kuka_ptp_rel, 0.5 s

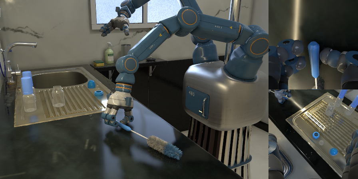R joints 31 10 2 103 46 51 -16, 499 -314 309, 59 55 -59, 69 -72 2, 115, tips 0 -72 116, 15 70 117, -15 70 117. L joints -25 78 -48 61 15 38 20, 673 168 18, 28 25 -93, -90 -28 -35, 22, tips 0 22 106, 16 -23 109, -15 -23 109. Torso joints 192. Camera 950 920 402, -40 -87 -30, -91 42 0

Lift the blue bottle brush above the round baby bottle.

L: GRIP(9.8)
L: SET_thumb({thumb_x 0.0, thumb_y -4.3, thumb_z -0.7})
L: SET_index({index_x 0.0, index_y 3.6, index_z 0.0})
L: SET_middle({middle_x 0.0, middle_y 6.3, middle_z 0.2})
